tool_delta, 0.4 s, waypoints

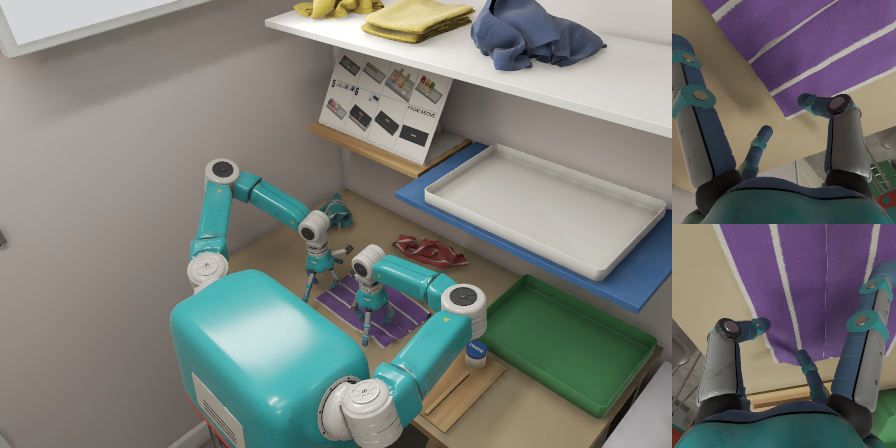R 8 1110 1059, 0 100 4, 96 1 -28, 44, tips 0 -29 123, 94 0 110, 0 29 123, -92 0 112. L -129 1104 1208, 3 100 0, 84 -2 -54, 44, tips 0 29 123, 96 0 109, 0 -29 123, -96 0 108. Base. Camera 1153, -5 59 80, 100 8 0

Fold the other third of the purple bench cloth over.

R465514510498495557501t500500500i503500497m500500500r497500497 L473519515501497526501t500500500i500500500m500500500r500500500
